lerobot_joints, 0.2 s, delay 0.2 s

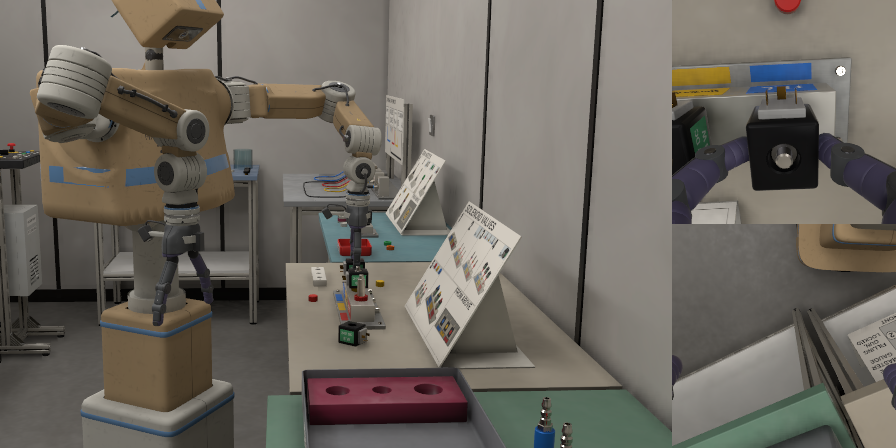R joints 110 47 -124 129 -67 -1 78, 298 -303 1017, 1 0 -100, 0 100 0, 126, tips 0 -74 146, 0 74 147. L joints 94 59 -118 110 -67 -5 78, 314 391 950, -3 0 -100, -48 88 1, 36, tips 0 26 146, 0 -26 146. Torso joints 629. Base. Camera 1120 -1435 1426, -42 89 -19, 90 43 1
{"right_j1.pos": 110.3, "right_j2.pos": 46.7, "right_j3.pos": -123.6, "right_j4.pos": 129.2, "right_j5.pos": -67.0, "right_j6.pos": -1.4, "right_j7.pos": 78.2, "right_grip.pos": 100, "right_thumb_x.pos": 0.0, "right_thumb_y.pos": -74.4, "right_thumb_z.pos": 146.1, "right_index_x.pos": 0.0, "right_index_y.pos": 73.7, "right_index_z.pos": 146.7, "left_j1.pos": 94.3, "left_j2.pos": 59.4, "left_j3.pos": -118.4, "left_j4.pos": 110.1, "left_j5.pos": -66.9, "left_j6.pos": -5.1, "left_j7.pos": 77.8, "left_grip.pos": 28, "left_thumb_x.pos": 0.0, "left_thumb_y.pos": 26.2, "left_thumb_z.pos": 145.6, "left_index_x.pos": 0.0, "left_index_y.pos": -26.0, "left_index_z.pos": 146.2, "t1.pos": 628.6, "forward.pos": 0.0, "left.pos": 0.0, "turn_left.pos": 0.0}

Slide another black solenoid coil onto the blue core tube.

{"right_j1.pos": 110.3, "right_j2.pos": 46.7, "right_j3.pos": -123.6, "right_j4.pos": 129.1, "right_j5.pos": -67.0, "right_j6.pos": -1.3, "right_j7.pos": 78.2, "right_grip.pos": 100, "right_thumb_x.pos": 0.0, "right_thumb_y.pos": -74.4, "right_thumb_z.pos": 146.1, "right_index_x.pos": 0.0, "right_index_y.pos": 73.6, "right_index_z.pos": 146.8, "left_j1.pos": 92.8, "left_j2.pos": 59.2, "left_j3.pos": -118.6, "left_j4.pos": 109.3, "left_j5.pos": -65.5, "left_j6.pos": -6.0, "left_j7.pos": 77.1, "left_grip.pos": 17, "left_thumb_x.pos": 0.0, "left_thumb_y.pos": 25.3, "left_thumb_z.pos": 145.6, "left_index_x.pos": 0.0, "left_index_y.pos": -24.9, "left_index_z.pos": 146.2, "t1.pos": 628.6, "forward.pos": 0.0, "left.pos": 0.0, "turn_left.pos": 0.0}
